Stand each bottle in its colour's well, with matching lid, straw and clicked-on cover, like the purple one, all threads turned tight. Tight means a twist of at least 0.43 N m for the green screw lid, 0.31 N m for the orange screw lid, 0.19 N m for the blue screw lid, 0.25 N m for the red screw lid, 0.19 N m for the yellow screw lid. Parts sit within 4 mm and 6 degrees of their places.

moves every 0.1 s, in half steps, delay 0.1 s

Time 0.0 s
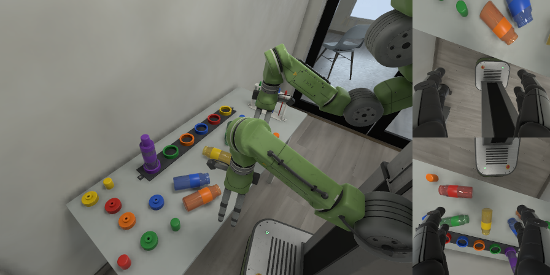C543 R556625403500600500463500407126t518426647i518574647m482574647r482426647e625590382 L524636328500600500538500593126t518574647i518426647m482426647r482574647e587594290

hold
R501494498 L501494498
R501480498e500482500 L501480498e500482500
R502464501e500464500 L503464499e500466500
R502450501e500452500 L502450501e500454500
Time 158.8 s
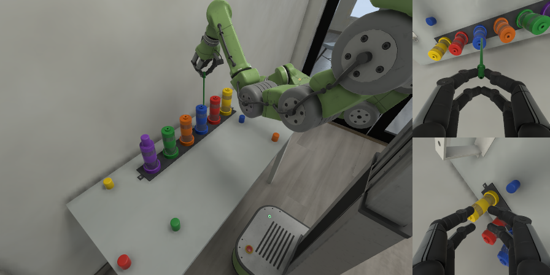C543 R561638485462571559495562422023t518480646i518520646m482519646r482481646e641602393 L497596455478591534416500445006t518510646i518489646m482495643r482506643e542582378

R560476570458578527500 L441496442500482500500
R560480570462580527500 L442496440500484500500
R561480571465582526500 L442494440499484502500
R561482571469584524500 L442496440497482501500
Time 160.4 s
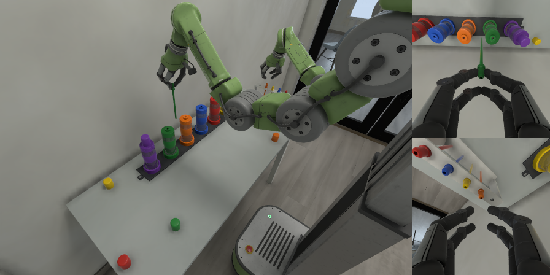C543 R593631521499592540400500497023t518480646i518520646m482519646r482480646e622596427 L467595427469591526435500424006t518510646i518489646m482495643r482506643e530583366

L464512471
L454520463
L464526471
L482526483
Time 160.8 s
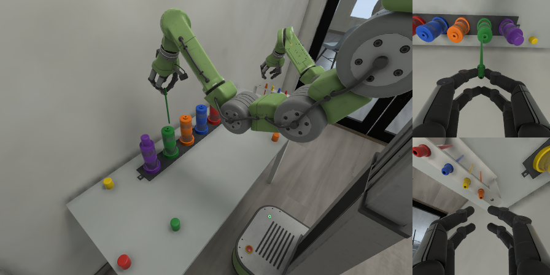C543 R593631521499592540400500497023t518480646i518520646m482519646r482480646e622596427 L460598423469591526435500424006t518510646i518489646m482495643r482506643e527584363

hold
L502504497
hold
hold
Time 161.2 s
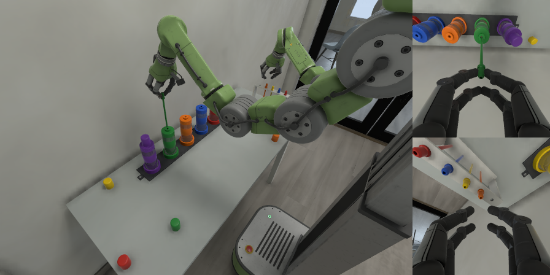C543 R593631521499592540400500497023t518480646i518520646m482519646r482480646e622596427 L458601421469591526435500424006t518510646i518489646m482495643r482506643e527585362

R499510497 L502502497
R500524496502500501500 L502506497502500501500
R500538496 L501514498
R502546497 L501522498
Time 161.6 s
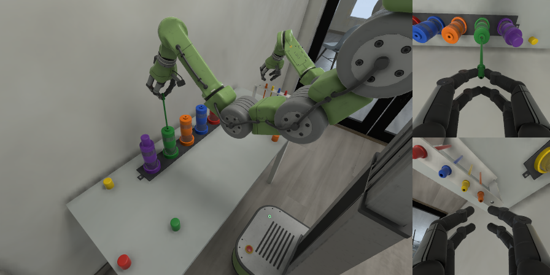C543 R592633521498591540400500497023t518480646i518520646m482519646r482480646e622597426 L458602421469591527435500424006t518510646i518489646m482495643r482506643e527586361

R501540498 L504548497
R501528498 L502574497
R501512498 L501594498
L501602498
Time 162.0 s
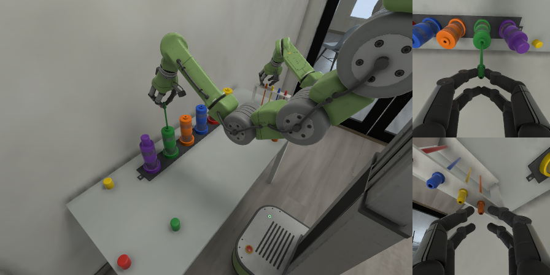C543 R593642521498591541400500497023t518480646i518520646m482519646r482480646e623599425 L458615421469591527435500424006t518510646i518489646m482495643r482506643e530590359

L502604497
L502598497
L502574497
L502544497
